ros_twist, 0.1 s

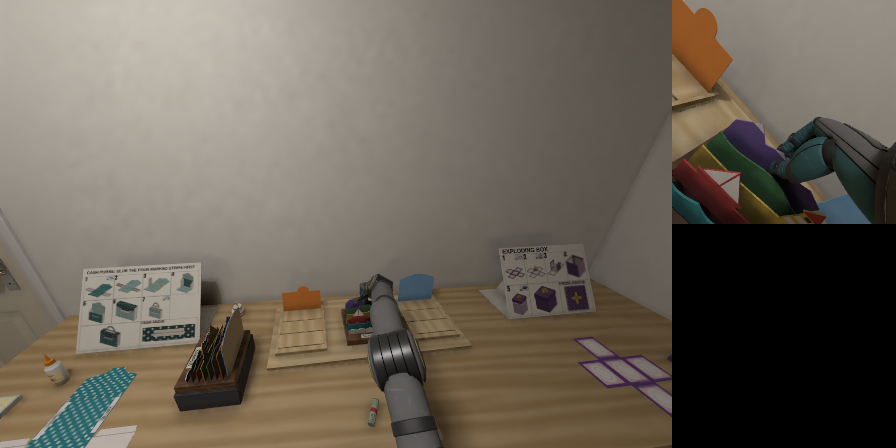R 724 -37 121, 15 -1 -99, 99 5 15, 0, tips 13 33 105, 18 45 105, 3 45 105. Base. Camera 32 149 743, 92 -10 -38, -11 -99 0

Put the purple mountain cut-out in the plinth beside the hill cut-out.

twist: {linear: {x: 0.006, y: 0.003, z: 0.017}, angular: {x: 0.00, y: 0.00, z: 0.00}}
gripper: {position: 0.003}
thumb: {thumb_x: 0.000, thumb_y: -0.011, thumb_z: 0.001}
index: {index_x: 0.001, index_y: 0.010, index_z: 0.001}
middle: {middle_x: 0.000, middle_y: 0.023, middle_z: 0.000}
cmd_vel: {linear: {x: 0.000, y: 0.000}, angular: {z: 0.00}}
